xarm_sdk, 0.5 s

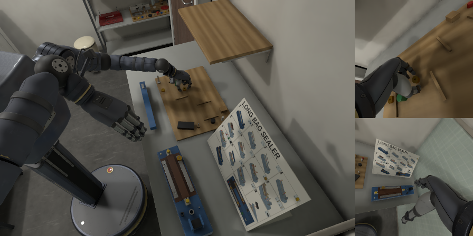R 440 29 439, 0 0 -100, 100 0 0, 96, tips 15 -12 123, 21 106 124, 4 106 125, -13 107 122, -28 104 102. L 433 591 26, 0 0 -100, -79 -61 0, 21, tips 15 -22 124, 15 -71 126, 6 -44 74, -10 -40 66, -21 -39 60. Camera 728 -245 931, -24 55 -80, 95 30 -8
right.set_servo_cartesian([439.8, 29.3, 438.9, -180.0, 0.0, 90.0])
right.set_gripper_position(850)
right.move_thumb(14.9, -12.0, 123.1)
right.move_index(21.1, 105.6, 124.2)
right.move_middle(3.9, 106.3, 125.3)
right.move_ring(-12.5, 106.7, 121.6)
right.move_little(-28.1, 104.3, 102.2)
left.set_servo_cartesian([432.7, 590.7, 26.0, 179.9, -0.3, -52.2])
left.set_gripper_position(182)
left.move_thumb(15.2, -21.9, 124.4)
left.move_index(15.2, -71.2, 125.7)
left.move_middle(6.4, -43.6, 74.1)
left.move_ring(-9.8, -40.2, 66.0)
left.move_little(-21.1, -39.2, 59.7)

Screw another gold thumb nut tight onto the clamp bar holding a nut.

right.set_servo_cartesian([440.0, 29.3, 438.8, -180.0, 0.0, 90.0])
left.set_servo_cartesian([432.9, 590.8, 26.0, 179.9, -0.3, -52.2])
left.set_gripper_position(71)
left.move_thumb(15.3, -30.6, 124.4)
left.move_index(15.2, -60.6, 125.8)
left.move_middle(6.5, -43.9, 74.3)
left.move_ring(-9.9, -40.4, 65.5)
left.move_little(-20.9, -39.2, 59.8)
